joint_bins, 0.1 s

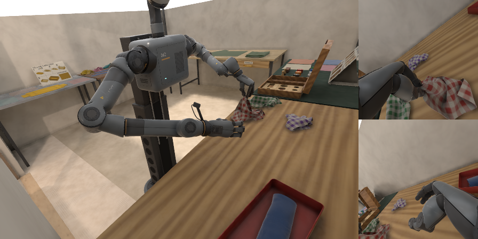R joints 7 64 -47 121 15 1 109, 483 -67 976, -2 94 -34, 100 2 1, 49, tips 17 14 123, 27 80 124, 6 80 124, -16 81 121. L joints -42 72 4 141 22 -49 56, 396 346 934, 4 -1 -100, -100 -8 -4, 0, tips 16 -38 124, 24 -51 125, 6 -51 125, -13 -48 121. Torso joints 706. Base. Camera 749 -716 1379, -58 66 -47, 78 61 -11

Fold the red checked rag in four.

128 128 128 128 128 128 128 132 128 128 128 128 128 128 128 128 128 128 128 128 124 138 136 131 130 132 137 1 128 128 128 128 128 128 128 128 128 128 128 128 127 128 128 128
